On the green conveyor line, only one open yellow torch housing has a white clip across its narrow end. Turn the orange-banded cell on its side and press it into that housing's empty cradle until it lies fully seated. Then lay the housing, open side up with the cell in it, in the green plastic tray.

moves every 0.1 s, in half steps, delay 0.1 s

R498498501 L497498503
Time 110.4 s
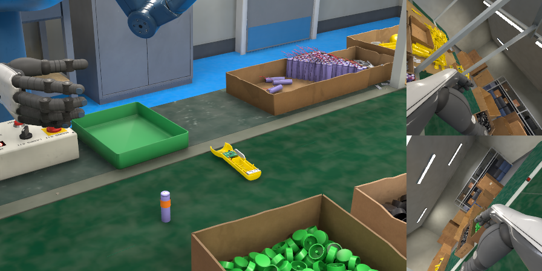C526 R440594511599499514514503401136t521485675i530648677m506649678r482650673l460647646e282592590 L560555641514501401402490486136t521515675i530352677m506351678r482350673l460353646e451621750

Ri499500500m500497500
Ri497500500m500473498r500485502l500497502
Ri494500500m501438479r501441491l502469509
R498496504i493500499m502425446r502417458l509424494
Rm503448440r503433425l510416454
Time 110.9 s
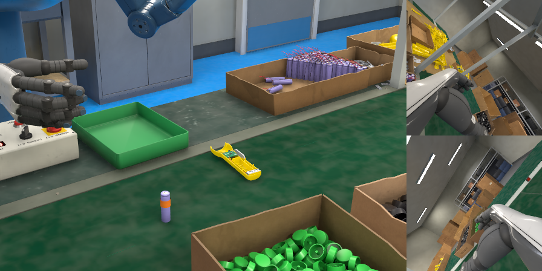C526 R440594511599499514514503401125t521485675i526648677m506614673r482623674l461636651e282592590 L560555641514501401402490486136t521515675i530352677m506351678r482350673l460353646e451621750

Rm502479460r502472437l506449436
Rm501496485r501495469l501488453
Rm500499491r501500493l500501483
R498498501i500501500r501500497l501501493
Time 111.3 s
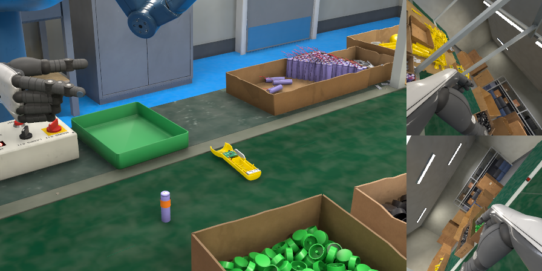C526 R440594511599499514514503401097t521484675i522643678m509562612r485557597l469554593e282592590 L560555641514501401402490486136t521515675i530352677m506351678r482350673l460353646e451621750

R505506491498498504500t500503501i500498500l501501495
R516520476496496508500t500507501i500494500
R529536460494494515500t500510501i500492500
R539548447492492522500t500510501i500491500
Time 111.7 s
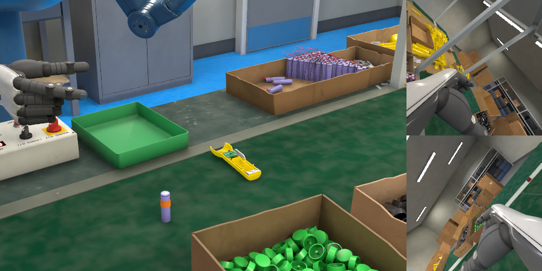C526 R441595510599501515515503401094t522486676i522641678m509562606r486557594l470555585e282591585 L560555641514501401402490486136t521515675i530352677m506351678r482350673l460353646e451621750

R545554439492490528500t500510500i500491500
R548558433492488531500t500510500i500490500
R550562432492488531500t499511500i499490500
R550562432489490530500t499510500i499490500
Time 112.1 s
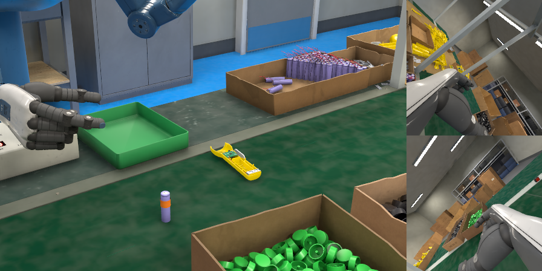C526 R450608497596518522522501403071t522502677i522627678m509562606r486557594l470555585e287584561 L560555641514501401402490486136t521515675i530352677m506351678r482350673l460353646e451621750

R551564439490492529500t500511500i500495500
R551566446490492529500t500499500i500499500
R549566462492492525500t501509500i501489500m500500497r499500498l500500498
R543564474492494522500t500500499i500498500m500500499r499500500l501500500
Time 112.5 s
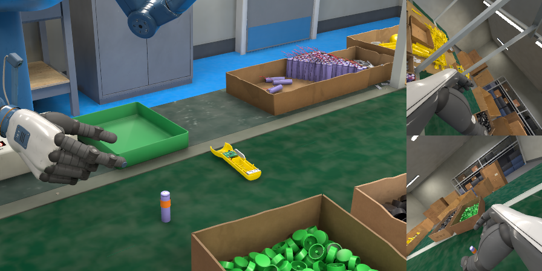C526 R461622484589537528530500405056t521513677i521619678m509562606r486557594l470555585e298574537 L560555641514501401402490486136t521515675i530352677m506351678r482350673l460353646e451621750

R537560488494496518500t500503500i500501500l500500501
R531552497496498514500r500500501 L498496504
R525544502496498511500t500501500m500500501
R519538505496500508500
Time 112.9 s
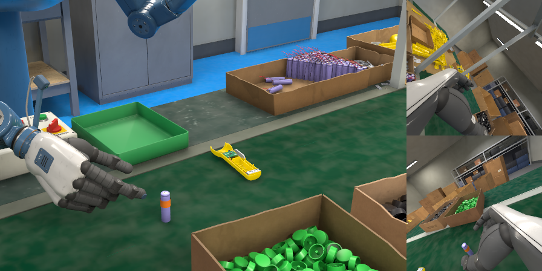C526 R469636480582548530534500406053t521515677i521617678m509562605r486557594l469555585e309572526 L560555641514501401402490486136t521515675i530352677m506351678r482350673l460353646e451621750

R517528504496500508500l501500500
R511520504
R507508502
hold
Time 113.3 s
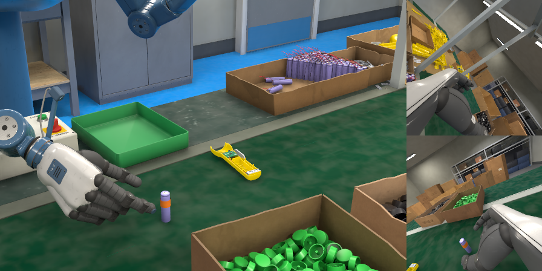C526 R473643480580552530535500406052t521516677i521617678m509562606r486557594l470556585e314575524 L560555641514501401402490486136t521515675i530352677m506351678r482350673l460353646e451621750

R498498504
hold
hold
hold
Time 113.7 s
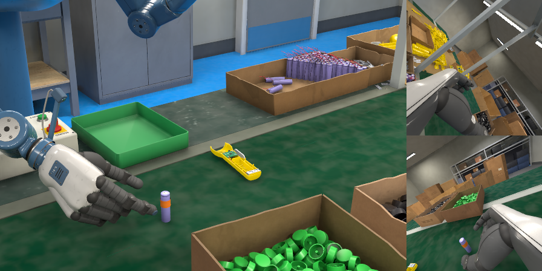C526 R473643480580553530535500406052t521516677i521617678m509562606r486557594l470556585e314575524 L560555641514501401402490486136t521515675i530352677m506351678r482350673l460353646e451621750

hold
hold
R497494503
hold
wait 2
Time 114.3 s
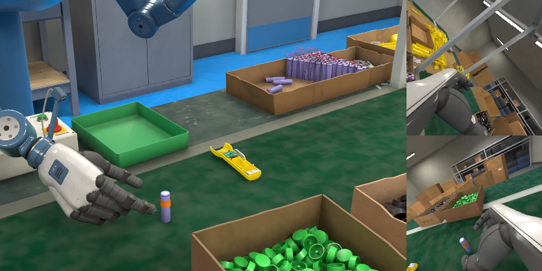C526 R473643481580553530535500406052t521516677i521617678m509562606r486557594l470556585e314575524 L560555641514501401402490486136t521515675i530352677m506351678r482350673l460353646e451621750

R515506508t500502500i500499500
R532516513t500505500i500495500e533518490
R538522515t500509500i500492500e539524491
R535518510t500510500i500490500e536524493
R526514509t500511500i500490500e528524500
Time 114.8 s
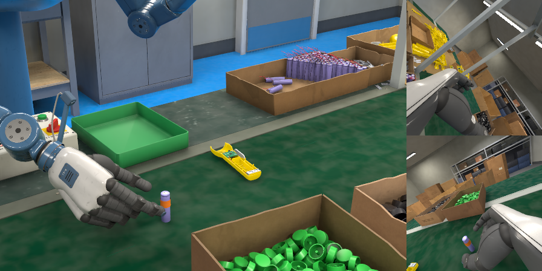C526 R477646482580552530535500406047t522519677i521614678m509562606r486557594l470556585e319578523 L560555641514501401402490486136t521515675i530352677m506351678r482350673l460353646e451621750

R521508509t500510500i500489500e523518499
Rt500509500i500489500e514510498
R503500503498500501500t500509500i500494500
Rt500503500i500494500
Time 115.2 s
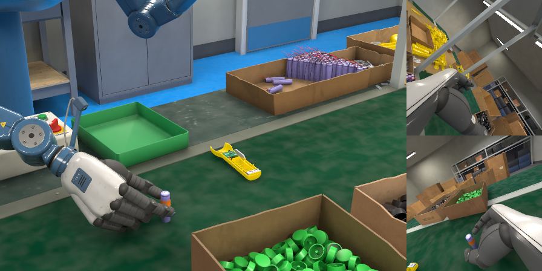C526 R483649483580553530535500406025t522534677i522599678m509561605r486557594l470556585e322582524 L560555641514501401402490486136t521515675i530352677m506351678r482350673l460353646e451621750

Rt500503500i500495500
Rt500502499i500495499
Rt499500500
Rt500502500i500496500
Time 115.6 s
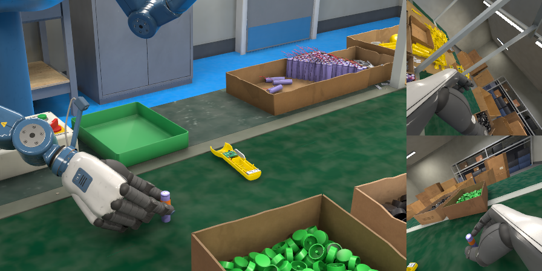C526 R483649483579553530535500406016t522539676i522592678m509561605r486557594l470556585e323582523 L560555641514501401402490486136t521515675i530352677m506351678r482350673l460353646e451621750

R497498503t500503500
Rt500504500i500496500
Rt500504500i500494500
Rt500504500
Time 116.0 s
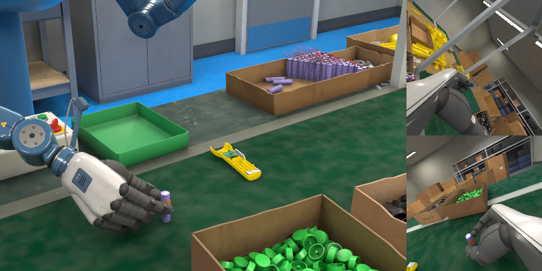C526 R483649483579553530535500406011t521542676i522588678m509561605r486557594l470556585e323582523 L560555641514501401402490486136t521515675i530352677m506351678r482350673l460353646e452621750

Rt500504500i500495500
Rt500504500i501494500
Rt500504500i501494500
Rt500503499i500496498l500500499
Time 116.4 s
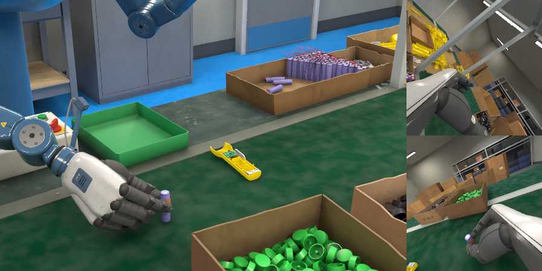C526 R483649483579553530535500406005t522546677i523582679m509562606r486557594l470556585e323582523 L560555641514501401402490486136t521515675i530352677m506351678r482350673l460353646e452621750

Rt500508497i501491496m500500496r500501497l500500497
Rt501514496i502486495r500500496l501500496
Rt501515496m500500495r500500496l501501496
Ri502486495m500500495r500500496l501501496
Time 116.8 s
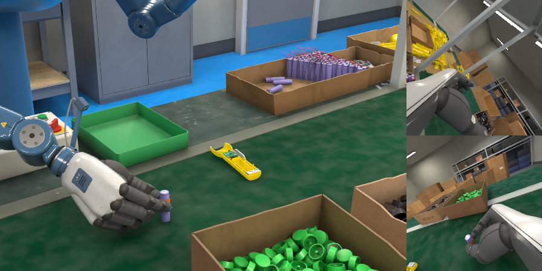C526 R483649483579553530535500406003t521547676i523581678m509562602r486557591l470556581e323582523 L560555641514501401402490486136t521515675i530352677m506351678r482350673l460353646e452621750

Rr500500496l501501496
R500494503500498500500m500500496r500501496l501501497
R504482507494494502500m500500496r500501496l500501497
R509464511485486504500
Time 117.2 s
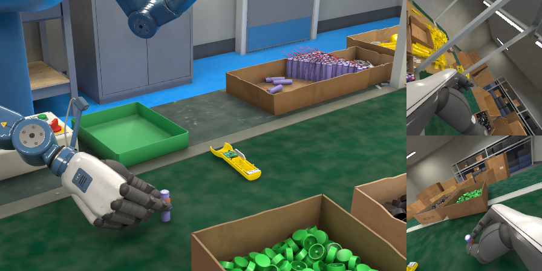C526 R483649484579553530536500407003t521547676i523580678m509562597r486557585l470557577e323581523 L560555641514501401402490486136t521515675i530352677m506351678r482350673l460353646e452621750

R515448518478480508500m500500496r500501496l500501497
R519440523474476509500
R524446529472474510500t502515496m500500496r499501497l500501498
R528458534469472510500m500501496r499502498l500501498
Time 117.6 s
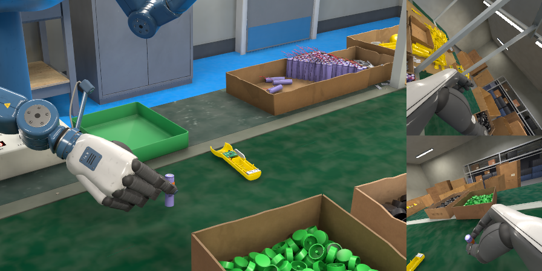C526 R486640487572562531548488413003t521547676i523580678m509563593r486558581l469559574e324571516 L560555641514501401402490486136t521515675i530352677m506351678r482350673l460353646e451621750

R529472538469470510500
R531478540472472510500
R532482541472472510500
R532484541472472510500
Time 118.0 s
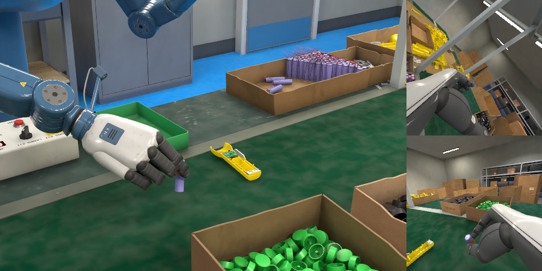C526 R492636494561574530565476428004t522547676i523580678m509564589r486560580l469559572e331559508 L560555641514501401402490486136t521515675i530352677m506351678r482350673l460353646e451621750

R530488542469472510500
R530490542469472510500
R530492542471472512500
R530494542472474510500
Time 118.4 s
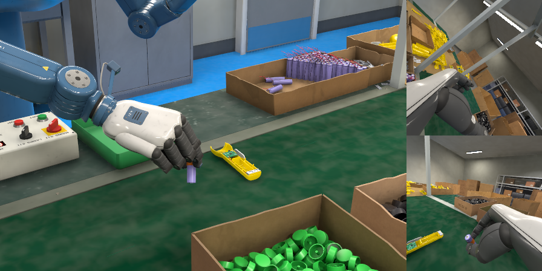C526 R498635502550584523579467448004t522547676i523580678m509564589r486560580l469559572e341549501 L560555641514501401402490486136t521515675i530352677m506351678r482350673l460353646e451621750

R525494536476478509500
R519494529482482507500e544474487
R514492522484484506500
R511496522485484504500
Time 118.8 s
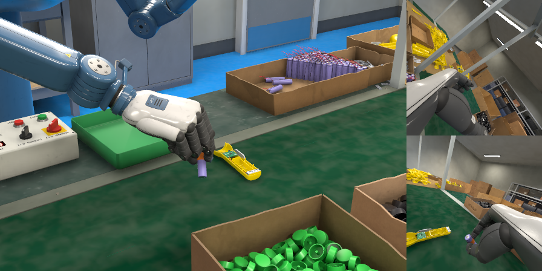C526 R503635508541590516587466465004t522547676i523580678m509564589r486560580l469559572e353540496 L560555641514501401402489486136t521515675i530352677m506351678r482350673l460353646e451621750

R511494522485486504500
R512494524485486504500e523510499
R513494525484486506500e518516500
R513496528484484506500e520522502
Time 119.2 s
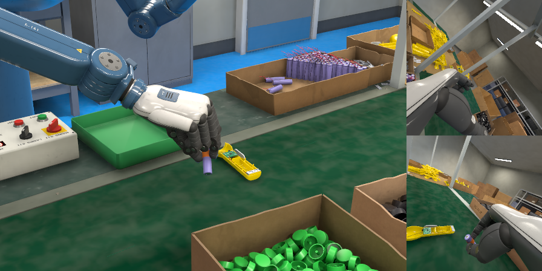C526 R506635512537592510591466478000t522554675i524573675m509564589r486560580l469559572e358538495 L560555641514501401402490486136t521515675i530352677m506351678r482350673l460353646e451621750

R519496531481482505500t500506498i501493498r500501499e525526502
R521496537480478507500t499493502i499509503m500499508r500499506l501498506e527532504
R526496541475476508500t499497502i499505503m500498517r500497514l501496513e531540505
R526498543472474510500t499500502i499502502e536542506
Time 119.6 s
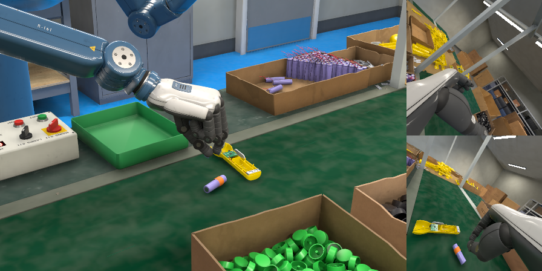C526 R510635517531595502595469495000t522553675i524576677m509562594r486559584l469558576e362543496 L560555641514501401402490486136t521515675i530352677m506351678r482350673l460353646e451621750

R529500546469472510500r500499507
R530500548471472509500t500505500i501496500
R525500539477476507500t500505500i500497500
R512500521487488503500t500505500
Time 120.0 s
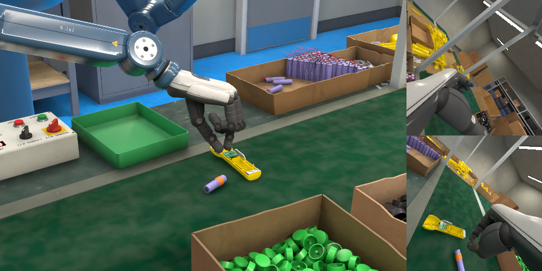C526 R516636525525596487596477518000t521555677i523575679m509561606r486557594l469555585e369550497 L560555641514501401402490486136t521515675i530352677m506351678r482350673l460353646e451622750

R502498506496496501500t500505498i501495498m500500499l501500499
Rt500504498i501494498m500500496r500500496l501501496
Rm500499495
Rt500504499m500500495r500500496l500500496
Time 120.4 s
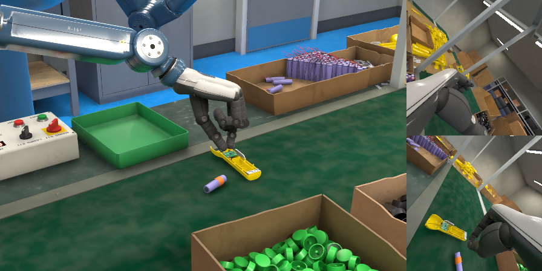C526 R517636526524596484595479522000t521557676i524574678m509562604r486557592l470556583e372552497 L560555641514501401402490486136t521515675i530352677m506351678r482350673l460353646e451622750

R498498501498502501500t500504499i500497499m500500497r500500497l500500498
R498502501495512504500t500496500i499505501m500500501r500501500l501500500
R497506500492522506500t500484500i498520502m500500503r500500503l500500502
R496510498489530509500t500479501i498523501m500500503r500501504l501499504
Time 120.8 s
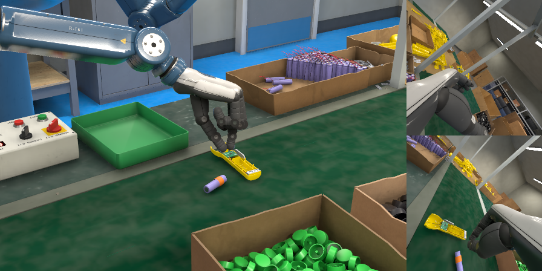C526 R517637526522596482597481517000t521554676i523577679m509561601r486557589l470556580e372554498 L560555641514501401402490486136t521515675i530352677m506351678r482350673l460353646e451622750

R495508497486534512500t500484500i498521500m500500503r500500503l500500503
R496510498485538513500i499508498m500500503r500500503l500500502
R496510495485538513500l500500501
R499510496485538513500i500499499
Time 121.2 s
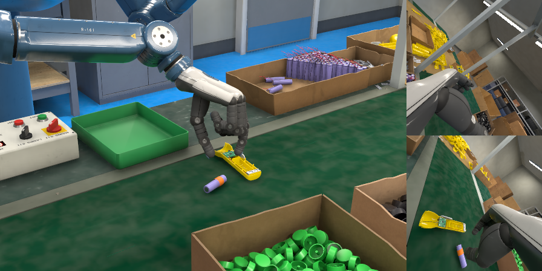C526 R516639524511596473599488498023t521536677i521599679m509561604r486557593l470556584e376563501 L560555641514501401402490486136t521515675i530352677m506351678r482350673l460353646e451622750

R498510494483538514500
R499512496483538514500
R498512494483538514500
R499510493485536513500
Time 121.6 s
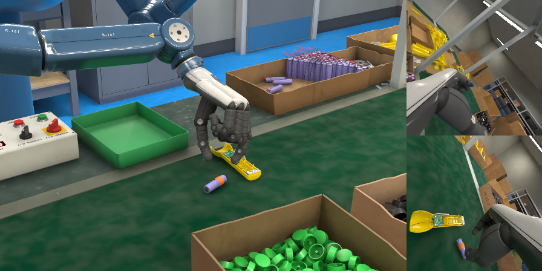C526 R515642522493593463595495470023t521535676i521598678m509561605r486557594l470556584e385575507 L560555641514501401402490486136t521515675i530352677m506351678r482350673l460353646e451622750

R498510494485534513500
R499508496486532512500
R497508497488528510500
R499504496488522507500
